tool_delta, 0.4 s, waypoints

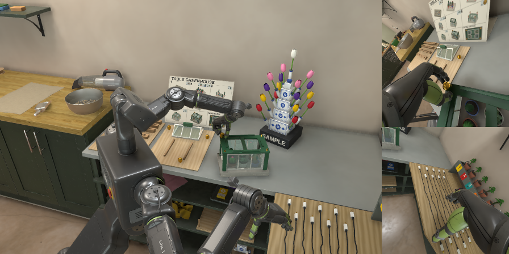R 233 811 682, 0 100 0, 89 0 45, 96, tips 15 -12 123, 21 106 124, 4 106 125, -13 107 122, -28 104 102. L 153 900 1372, 0 100 0, 65 0 -76, 29, tips 14 -25 124, 24 -68 125, 7 -69 125, -10 -40 66, -22 -39 59. Base. Camera 1065, -1 53 85, 100 1 0

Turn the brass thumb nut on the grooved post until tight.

R501500500500500500500t500500500 L500499500500500482501t500499500m500500500r500500500l501500500 B500500500
